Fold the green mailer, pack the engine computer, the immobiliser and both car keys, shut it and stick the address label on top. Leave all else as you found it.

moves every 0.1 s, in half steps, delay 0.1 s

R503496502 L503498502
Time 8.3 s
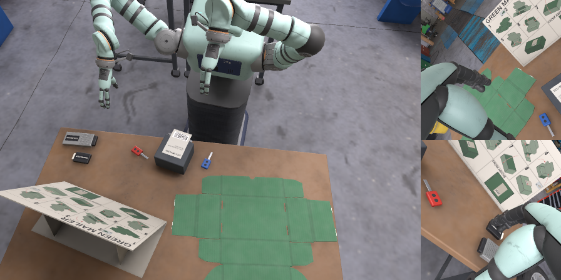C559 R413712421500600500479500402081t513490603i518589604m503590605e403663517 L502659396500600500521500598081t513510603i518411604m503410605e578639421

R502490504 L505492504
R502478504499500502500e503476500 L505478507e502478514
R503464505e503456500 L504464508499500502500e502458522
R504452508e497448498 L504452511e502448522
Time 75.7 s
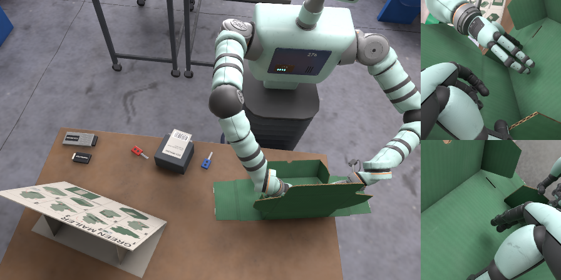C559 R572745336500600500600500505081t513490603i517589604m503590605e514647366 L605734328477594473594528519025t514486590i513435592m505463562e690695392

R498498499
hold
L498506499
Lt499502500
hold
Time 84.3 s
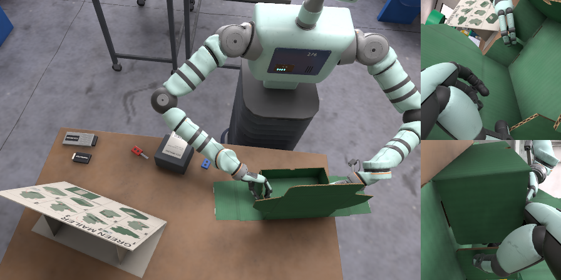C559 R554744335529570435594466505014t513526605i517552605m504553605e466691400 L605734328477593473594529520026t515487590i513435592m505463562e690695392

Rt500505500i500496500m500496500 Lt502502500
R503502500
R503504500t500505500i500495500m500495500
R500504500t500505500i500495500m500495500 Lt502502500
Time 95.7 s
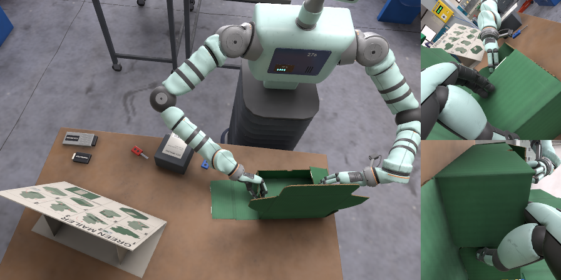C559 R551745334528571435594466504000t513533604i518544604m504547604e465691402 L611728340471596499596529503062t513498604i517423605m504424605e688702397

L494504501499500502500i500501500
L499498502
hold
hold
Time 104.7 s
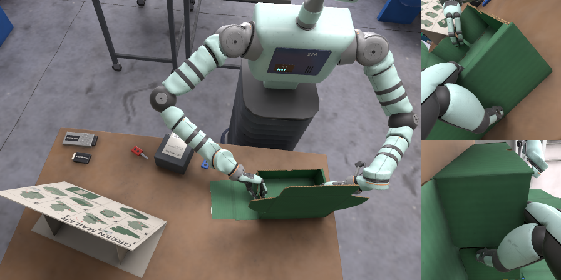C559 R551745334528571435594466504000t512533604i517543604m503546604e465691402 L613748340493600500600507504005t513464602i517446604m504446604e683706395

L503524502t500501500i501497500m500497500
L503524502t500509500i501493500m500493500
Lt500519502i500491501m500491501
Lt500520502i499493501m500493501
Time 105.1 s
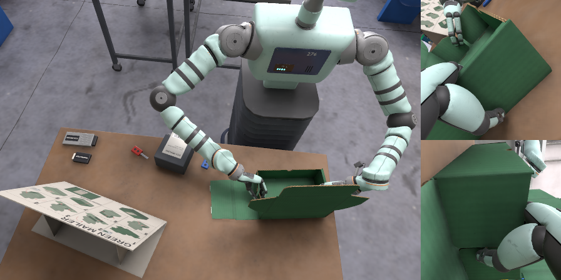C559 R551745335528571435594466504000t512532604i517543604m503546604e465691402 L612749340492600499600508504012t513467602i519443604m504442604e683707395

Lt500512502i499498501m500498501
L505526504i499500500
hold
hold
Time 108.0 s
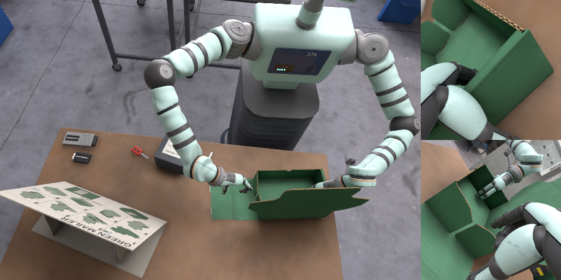C559 R530728334524595483597476504061t513491604i514586605m504544585e468649389 L610749340518598501598482504065t513500604i518423605m504423605e679701386

Lm500494501
Rm500499495 Li501494500
hold
Lt501500500m500494501
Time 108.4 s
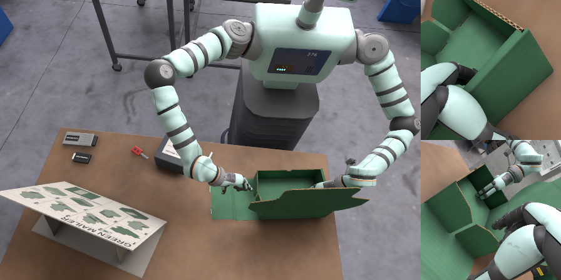C559 R530728334524595483597476504058t513490603i513585605m505537565e468649389 L611749340518598501598482504065t513500604i518423605m504422605e679701386

R493504499506498499500t500508500i500496499m500500499 Li500493499
R478512498513496500500t500512497i500490493
R470518496520496501500t500515491i500488491 Lm499494501
R468522495523494500500t500513487i500489487
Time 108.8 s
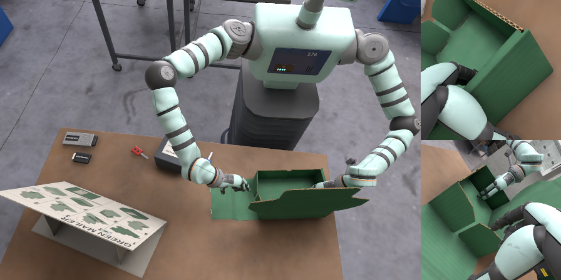C559 R528729334525596487597476504049t513497604i513580605m505536562e469650388 L611749340518598501598482504065t513500604i518422606m504422605e679701387

R467524497519496502500t500511489i500491491 Lm499493500
R467526497508498506500t500502499i500498499 Li501492498
R468526498501500508500t500510498i501491497m500500498 Lt499499500
R467528499501500508500t500502499i500499499m500501500
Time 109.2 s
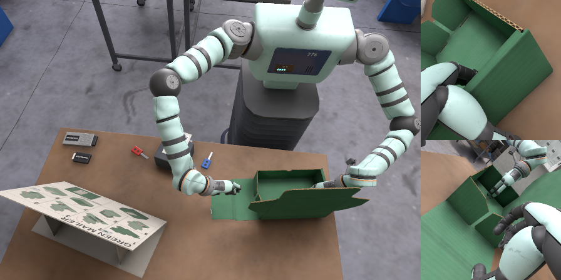C559 R521735334523597500597477504029t513511592i513567593m505536562e472654385 L611749340518598501598482504066t513500604i518422606m504422605e679701387

R469528501501500508500t500502497m500500501
R474530500498500509500i500502500m500500501 Lm499493501
R481532498498500509500
R488534498499500507500 Li501492499
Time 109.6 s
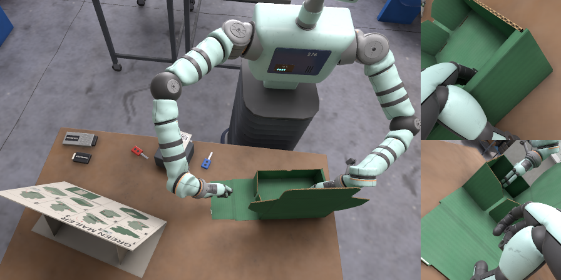C559 R514742334517599500598483504025t513513591i513566591m505537563e472657385 L611749340518598501598482504065t512500604i518422605m504422605e679701387

R493536499499500507500
R497538500499500507500
R497532500 Lt500501500m499492501
hold
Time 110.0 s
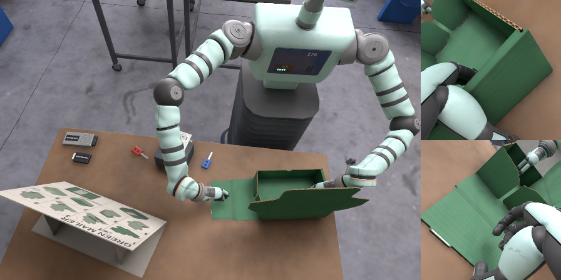C559 R512750334512599500599488504025t513513590i514565592m505537562e474662383 L611749340518598500598482504065t512500604i518421605m504422605e679701387

R500502500499500502500
hold
hold
hold
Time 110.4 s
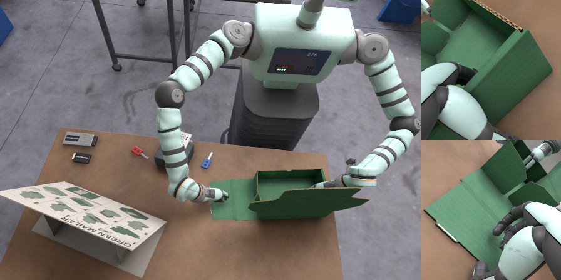C559 R512752334511599500599489504025t513513590i514565592m505537562e474663383 L611749340518598500598482504067t512500604i518421605m504422605e679700387

hold
R497498500 Lt501499500
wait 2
Lm499492501
hold
R498500499 Lm499492502
R497504498
R497510498 Lm499491502
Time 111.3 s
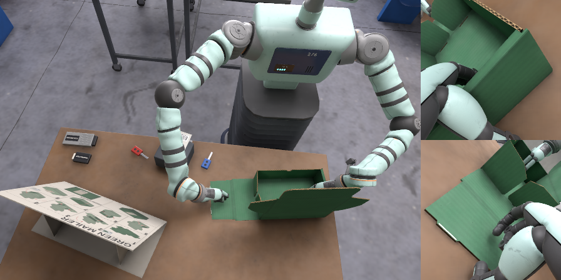C559 R512752334511599500599489504025t513513590i514565592m505537562e474663383 L611749340518598500598482504066t513500604i518420605m504422605e679701387

R501512498 Li500499500
R504508498 Li499505501m499489501
R510504500 Lt500500501i499506501
R516504503 Li499506501m499488501
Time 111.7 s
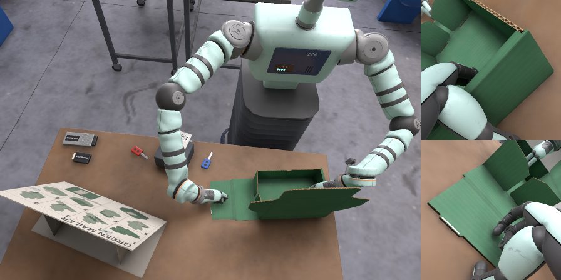C559 R512754333511599499599489504025t513513590i514565592m505537562e475665382 L610749340518598500598482504068t513500604i518416605m503423605e679701387

R519504502
R517504501
R514504501 Lt500496501i500504501m500498501
Rt500501500 Lt500494501i500505501m500502500
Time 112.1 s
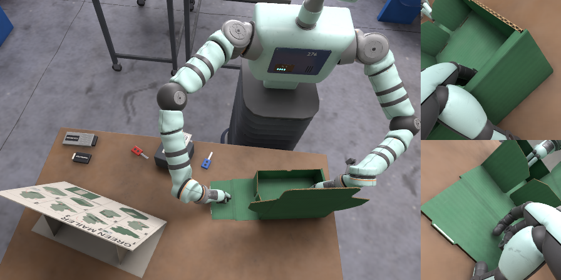C559 R515754333510599499599490504026t513512591i514565592m505537562e476665382 L610749340518598500598482504067t513501605i517420605m503423605e679701387

R509504502503498487500t500502500
R506500502503498474500t500503500 Lt500496500
R506498502503500464500 Lm500502500
R504498501503500461500
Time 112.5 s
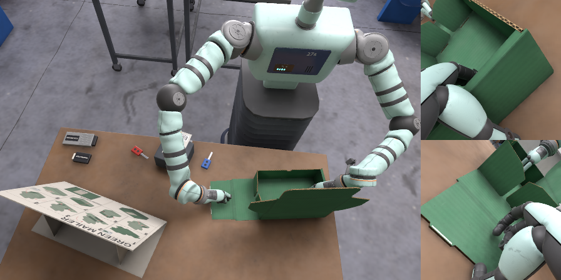C559 R515754333518598500598482505027t513511591i514565592m505537562e475667382 L610749340517599500598483504062t513497606i517421606m503424605e679701387

R504500501502500466500t500505499
R506500502501500470500
R509498502501500473500t500505499
R509496502502500476500
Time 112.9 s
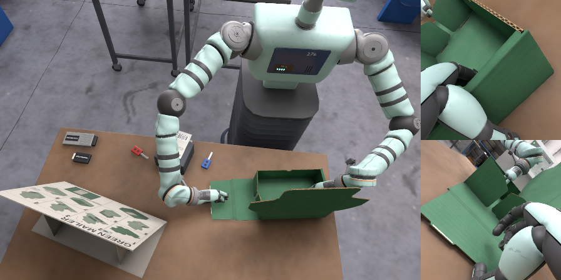C559 R515752333541591501591459504027t513511591i514565592m505537562e475676384 L610749340517599501598483504061t513497605i517422606m503425605e679701387

R510498503501500483500t501506499
R513502503500498490500 Lt500499500i500503500
Rt501506498 Lt500501500i500502500m500499500
R513504503 Lt500502500i500501500
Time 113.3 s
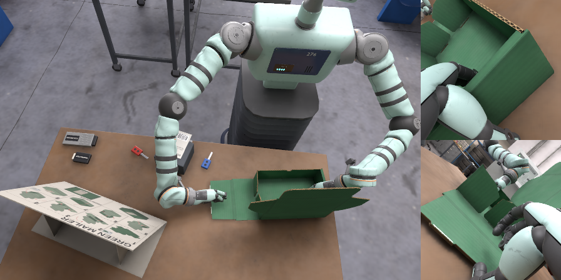C559 R514750333550587501587450504027t514511591i514565592m505537562e476679385 L610749340517598501598483504061t513497605i517422606m503425605e679701387

R513504503501500496500t501507498 Lt500503500m500498500
R513500503502500491500
R513496503501500486500t500506498 Lt500501500i501500500
R509492502501500486500 Lt500498500i500502500m500499500
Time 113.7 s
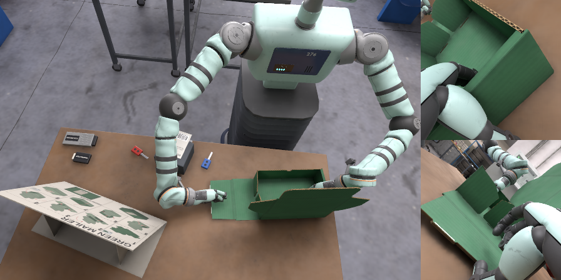C559 R514750333551586501586449504025t514514590i514565592m505537562e476680385 L610749340518598501598482504065t513501605i517421605m503425605e679701387

R510492500t501504499 Lt500494501i500504501m500501500
R512492502501498493500
R512490502501498493500t500503500 Lt500496501i500503501m500499500
R513488503t499502500 Lt500499500
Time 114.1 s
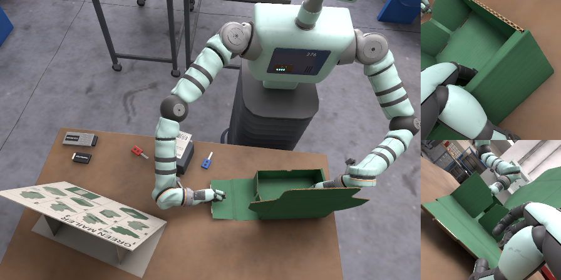C559 R514749333557582501582443504023t514515589i514565592m505537562e477682385 L610749340518598501598482504063t513499605i517421605m503426605e679701387

R516486503 Lt500498500m500499500
R516484503t499502500 Lt500497500i500504501
R517484501 Lm500501500
R520480501t499502500
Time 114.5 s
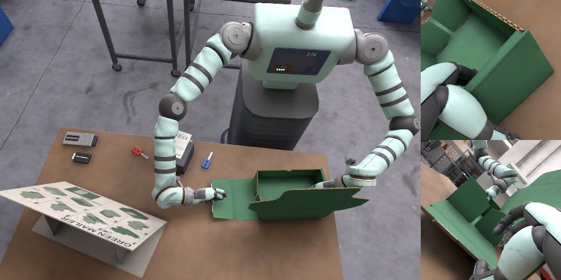C559 R515746333558581502581442504024t514514590i514565592m505537562e475680385 L610749340517598501598483504062t513498605i517422605m503425605e679701387

R522476502
R524472502500500500500 Lt499500500i500502500
R527472501502500504500 Lt500501500m500499500
R522480502502500504500 Lt500502500i500501500
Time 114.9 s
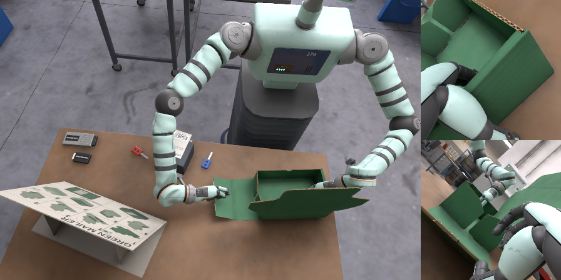C559 R517741333558582501582442504025t513514590i514565592m505537562e473675386 L610749340517599501598483504061t513497605i517422606m503425605e679701387

Lt500502500m500498500
Rt500501501 Lt500502500i500501500
hold
R507498501 Lt500496500i500503500m500501500
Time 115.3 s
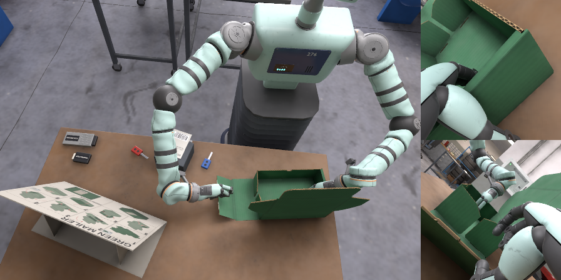C559 R519738333556583502583444503024t513515590i514565592m505537562e472672386 L610749340518598501598482504065t513500605i517421605m503424605e679701387

R520480501499500504500 Lt500494501i500504501
R534460502500500510500t501500501e494452498
R549448503499500514500 Lt500497500
R557444502499500517500 Lt500501500i500503501m500499500
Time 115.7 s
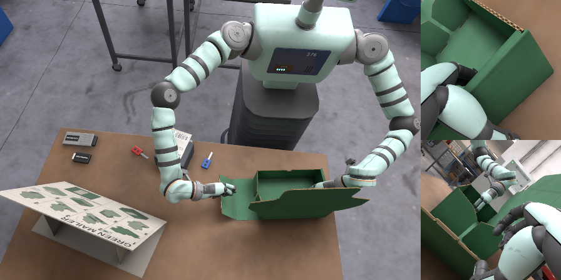C559 R522734333553585501585447503025t513514591i514565592m505537562e471667386 L610749340518598501598482504062t513497605i517421605m503425605e679701387

R567444503500500516500
R579446504500500513500 Lt500502500i500502500
R589454504498500512500
R596466505500498510500 Lt500496500i500504500m500501500
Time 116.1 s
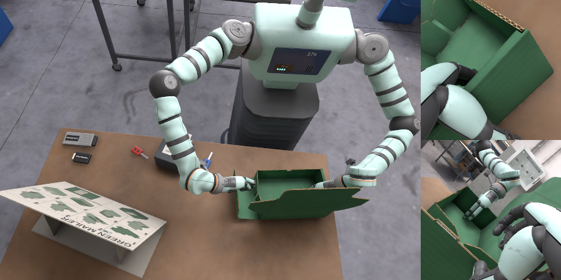C559 R536723334542591501591458503025t514513591i514565592m505537562e472654385 L610749340517598501598482504064t513499605i517421605m503424605e679701387

R599482505501498508500
R599500505501500508500
R592516504499500507500 Lt500499500i500503501
R582528504499500504500t501501500 Lt500502500m500500501
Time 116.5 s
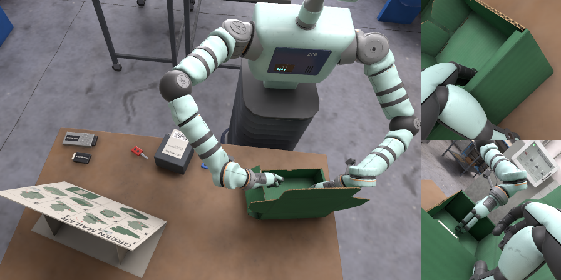C559 R558719335535594501594465504025t514513591i514565592m505537562e481649378 L610749340518598501598482504061t513496605i517421605m503424605e679701387

R564538503498502503500t500500499 Lt500503500i500502501m500499500
R546540501498502503500 Lt500503500
R524526502 Lt500502500i500501500
R507508501500500500500t501499500
